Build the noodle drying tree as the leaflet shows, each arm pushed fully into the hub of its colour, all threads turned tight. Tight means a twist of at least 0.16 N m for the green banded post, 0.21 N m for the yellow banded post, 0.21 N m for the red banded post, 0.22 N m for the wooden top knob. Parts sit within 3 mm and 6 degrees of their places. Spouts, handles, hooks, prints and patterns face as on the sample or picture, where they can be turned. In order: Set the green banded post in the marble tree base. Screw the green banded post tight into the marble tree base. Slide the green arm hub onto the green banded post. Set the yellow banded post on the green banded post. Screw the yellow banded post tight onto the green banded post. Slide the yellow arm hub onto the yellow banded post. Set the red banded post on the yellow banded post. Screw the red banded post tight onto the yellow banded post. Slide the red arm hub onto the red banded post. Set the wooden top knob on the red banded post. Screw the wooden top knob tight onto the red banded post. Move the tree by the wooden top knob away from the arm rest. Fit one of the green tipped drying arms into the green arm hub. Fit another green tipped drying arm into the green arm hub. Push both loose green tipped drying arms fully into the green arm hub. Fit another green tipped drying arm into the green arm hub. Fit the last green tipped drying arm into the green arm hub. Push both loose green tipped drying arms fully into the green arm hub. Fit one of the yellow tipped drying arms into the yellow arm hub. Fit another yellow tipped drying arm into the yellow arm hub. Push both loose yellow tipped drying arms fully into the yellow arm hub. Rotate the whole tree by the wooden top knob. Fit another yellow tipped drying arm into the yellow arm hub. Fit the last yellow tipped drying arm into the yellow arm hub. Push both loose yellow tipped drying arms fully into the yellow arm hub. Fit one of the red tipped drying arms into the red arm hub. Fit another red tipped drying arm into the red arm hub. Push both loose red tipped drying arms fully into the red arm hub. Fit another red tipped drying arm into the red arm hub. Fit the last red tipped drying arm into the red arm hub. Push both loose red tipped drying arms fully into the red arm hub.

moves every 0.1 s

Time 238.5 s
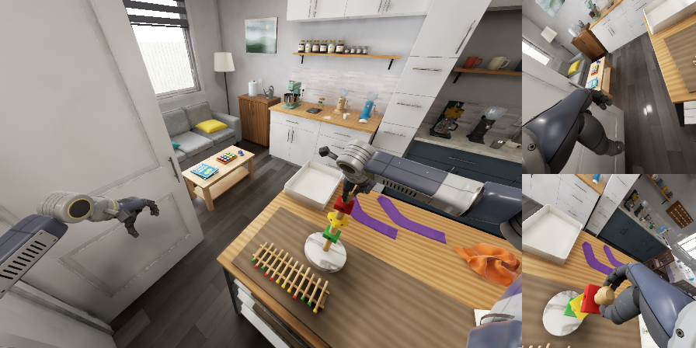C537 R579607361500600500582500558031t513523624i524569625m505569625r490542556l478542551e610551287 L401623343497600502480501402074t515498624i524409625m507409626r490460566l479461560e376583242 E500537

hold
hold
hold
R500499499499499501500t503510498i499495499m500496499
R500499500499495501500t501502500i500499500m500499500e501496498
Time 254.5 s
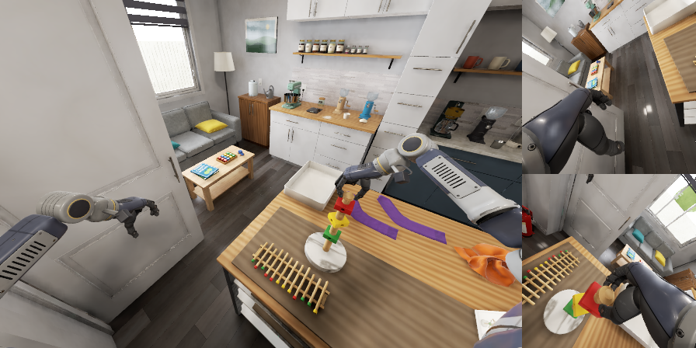C537 R579607361501600499417501556031t514523624i524570625m506568625r490540563l479539557e619567275 L401622343497600502480501402074t515498624i524409625m507409626r490460566l479461560e376583242 E500537

R500499498501547501500i499490498r500500497l501501498e514473473
R499499499501544500500l501501498
R499499499501541500500r500500497l500501498
R499499498500539500500
R499500498500540500500t504516497i498491498r500501497l500500498e493485511
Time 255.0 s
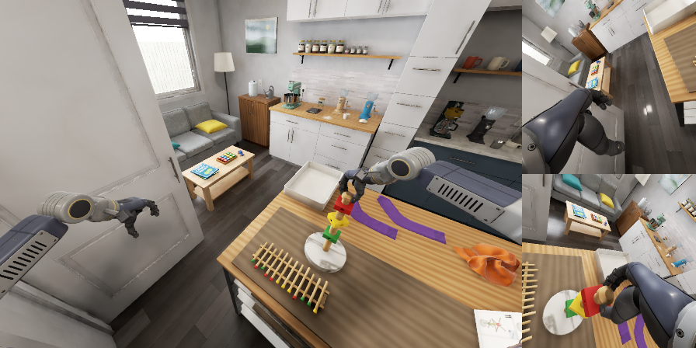C537 R579607361500600499484501599031t514523624i525569626m506568625r490540560l479540554e622552267 L401623343497600502480501402074t515498624i524409625m507409626r490460566l479461560e376583242 E500537

R499500499501541500500e493510518
R499499499501544500500r500501498l500501498e489523528
R499500499500550500500
R499500500500551500500
R499499500500544499500r500501499l500501499e474492536
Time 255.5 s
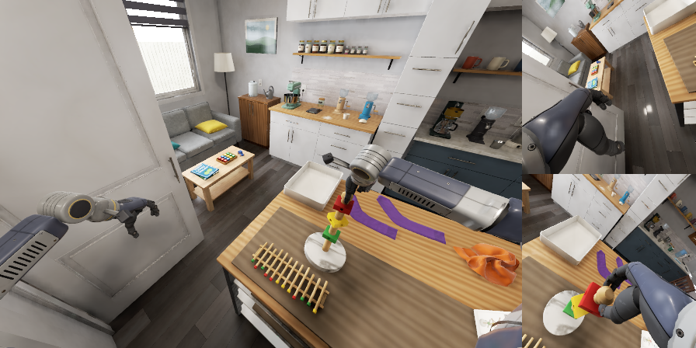C536 R579608361499600500558500582031t514523624i524569626m506568625r490541557l478541552e614556282 L400623343497600502480501402074t515498624i524409625m507409626r490460566l479461560e376583242 E500537

R499499500500532499500e478488526
R499499500500516499500
R500499500500505500500t505516496r499501499
hold
hold
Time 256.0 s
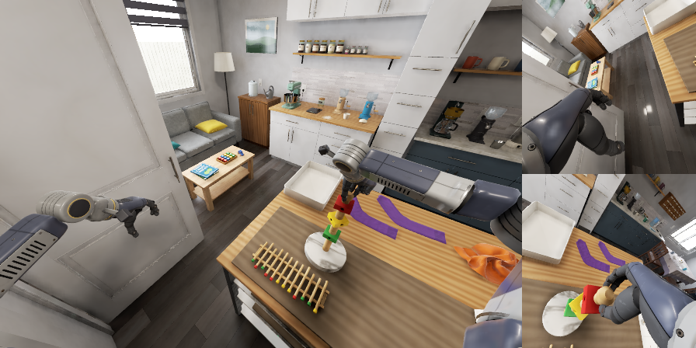C536 R579607361500600500584500554031t513523624i524569626m506568625r490542556l478542551e609552288 L401622343497600502480502402074t515498624i524409625m507409626r490460566l479461560e376583242 E500537

R499499500500498500500t503511498i499494499m500496499
R499499500499495500500t500503500i500499500m500499500
R499499500499485500500t499499500i500501500m500501500
R499500500500472500500t499498500i500502500m500503500
R500500499500459501500t500497500i500504500m500504500e523506469
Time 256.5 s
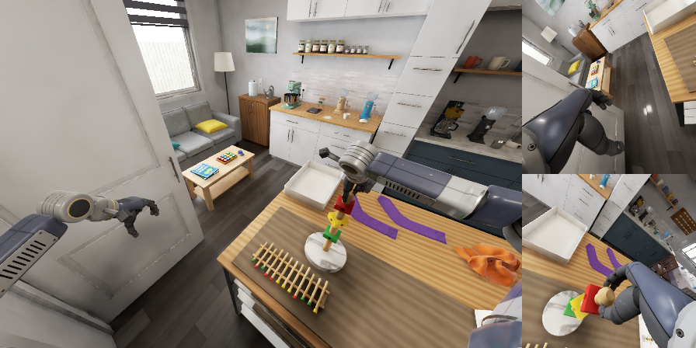C537 R579607361501600500570500572035t513520625i524570626m506570626r490542556l478542551e613553283 L401622343497600502480501402074t515498624i524409625m507409626r490460566l479461560e376583242 E500537

R501500498500451501500t500495500i500506500m500506500r500499501l500499501e524505463
R502499497500451500500t501496500r500499504l501498503e519505467
R501499497500455500500t501499500l501497504
R501499499501458501500t501501500r500499507l500499504e508516484
R500500500501459501500l500499502
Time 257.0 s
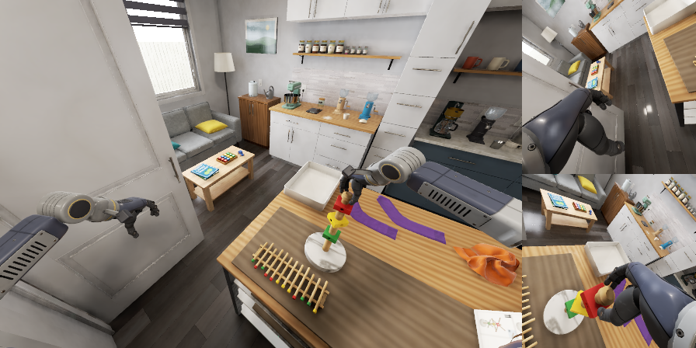C536 R578608361500600499490501600044t514517625i524576626m506576626r490541561l478540555e622559268 L400623343497600502480501402074t515498624i524409625m507409626r490460566l479461560e376583242 E500537

R501499500500459500500t501501500r500499505l500500502
R501500499500458500500r500500502l501500502
R500500498500456500500r500500502e491515519
R500500498500454500500l501500502
R500499499501450500500e480503536
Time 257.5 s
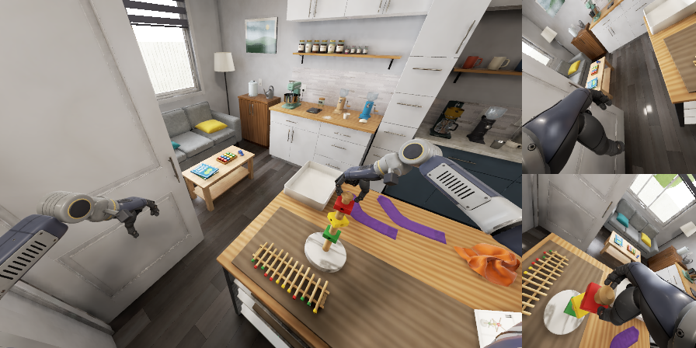C537 R579607361500600499421501561044t515518625i524576626m506576626r490540566l479540558e619568274 L401622343497600502480501402074t515498624i524409625m507409626r490460566l479461560e376583242 E500537

R499499499500447500500
R499499499500453500500l500500501
R499499499500464500500t500504500i500496500m501496500
R501499498501481500500t500505500i500494500m501494500
Rt500505500i500494500m500494500
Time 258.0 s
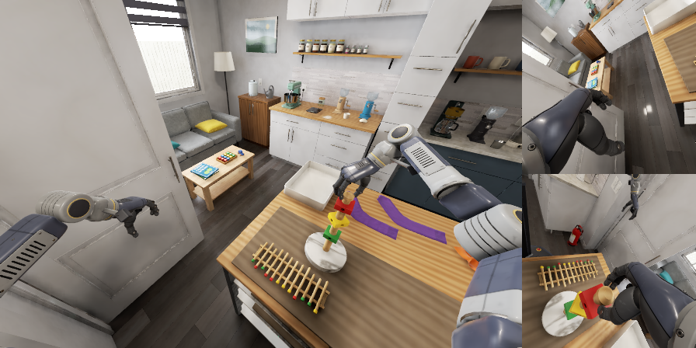C537 R578607361499600500400499493038t515520625i524573626m507573626r490540566l478539559e607566291 L401622343497600502480501402074t515498624i524409625m507409626r490460566l479461560e376583241 E500537

R502500497500502499500t500505500i500494500m500494500
R501500498500505499500t501500500i500498500m500494500e502497498
R501500499500514500500t501502499i500497499m500498499
R501500499500526500500t502509498i499495498m500496498r500500499l501500499
R502500498500540499500t502516497i499492498m499494497r500500497l501500497e526507466
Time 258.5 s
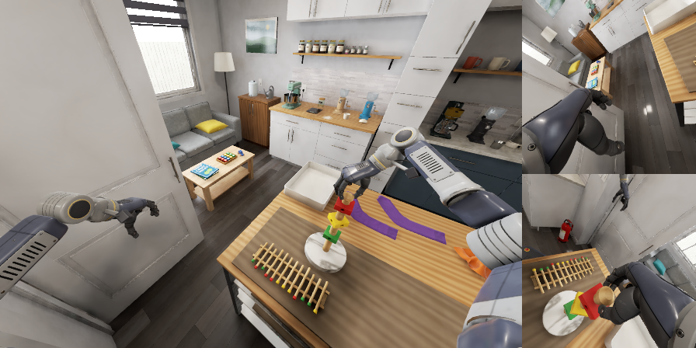C537 R579607361500600500401500514033t514521624i524569625m507569626r490540566l478539559e612567286 L401623343497600502480501402074t515498624i524409625m507409626r490460566l479461560e376583242 E500537

R502499498500551500500t502518496i499492498m499493497e528502459
R501499498501552501500r500500497e524491460
R500499498501548500500i499491498m500493497r500500497l501500498e517478469
R500499498501544500500l501500498
R499499499501541500500t503515497r500500497l500500498
